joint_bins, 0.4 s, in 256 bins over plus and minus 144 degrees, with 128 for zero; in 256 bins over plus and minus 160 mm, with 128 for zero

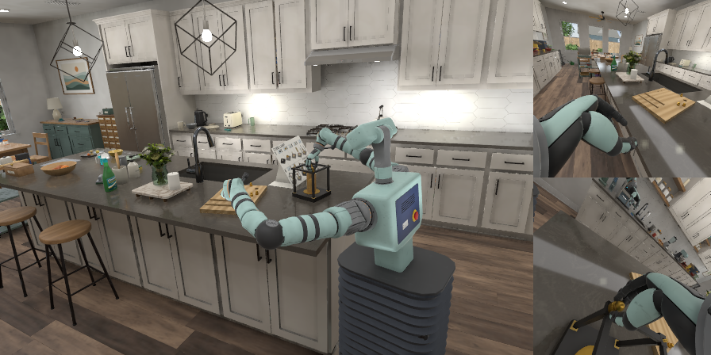R joints 83 62 -45 50 147 -112 -24, 597 -340 204, 0 0 -100, 33 94 0, 14, tips 12 28 104, 20 55 105, 5 53 105. L joints 54 88 -31 100 116 -51 70, 561 301 250, 18 -75 -64, -97 -23 0, 13, tips 13 -21 104, 13 -58 106, 6 -37 62. Torso joints 254. Base. Camera -469 1226 786, 64 -70 -31, -75 -66 -6

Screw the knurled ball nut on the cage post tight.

124 139 123 152 104 154 164 1 128 129 128 128 126 128 128 127 128 128 128 128 128 128 128 128 41 128 128 128 128 128 128 128 128 128 128 128 128 128
